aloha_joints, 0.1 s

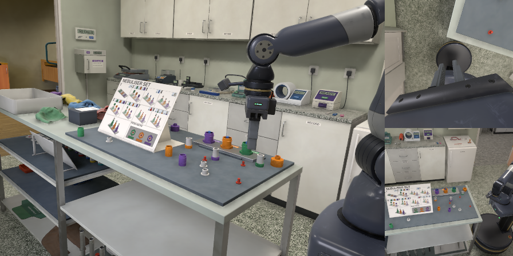R joints -34 6 102 0 72 2, 327 180 213, 0 0 -100, 54 -84 0, 21. Torso joints 499. Base. Camera -9 815 421, 62 -74 -25, -76 -65 6
[-0.595, 0.112, 1.774, -0.004, 1.254, 0.029, 0.19, 0.499, 0.000, 0.000, 0.000]

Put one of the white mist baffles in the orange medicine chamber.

[-0.595, 0.112, 1.774, -0.004, 1.254, 0.029, 0.19, 0.499, 0.000, 0.060, 0.002]
